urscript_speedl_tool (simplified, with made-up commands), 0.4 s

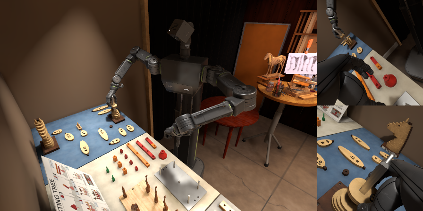R -378 656 1142, 18 97 -17, -66 -1 -75, 37, tips 11 14 104, 21 65 106, 5 63 105, -8 36 47, -19 35 43. L 67 587 634, 1 100 0, 51 0 -86, 55, tips 13 -5 104, 20 -73 105, 5 -73 105, -8 -34 55, -18 -33 50. Base. Camera 789, -1 51 86, 100 2 0

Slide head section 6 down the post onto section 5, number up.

right: speedl(in_tool([-0.015, 0.000, 0.058, 0.00, 0.00, 0.00]), a=5)
right: rq_move(176)
right: set_thumb([-0.013, -0.071, 0.020])
right: set_index([0.004, 0.042, 0.008])
right: set_middle([0.001, 0.029, 0.008])
right: set_ring([0.000, 0.000, 0.000])
right: set_little([0.000, 0.000, 0.000])
left: speedl(in_tool([0.000, 0.000, 0.000, 0.00, 0.00, 0.00]), a=5)
left: rq_move(78)
left: set_thumb([0.000, 0.000, 0.000])
left: set_index([0.000, 0.000, 0.000])
left: set_middle([0.000, 0.000, 0.000])
left: set_ring([0.000, 0.000, 0.000])
left: set_little([0.000, 0.000, 0.000])
set_base([0.000, 0.000, 0.000])
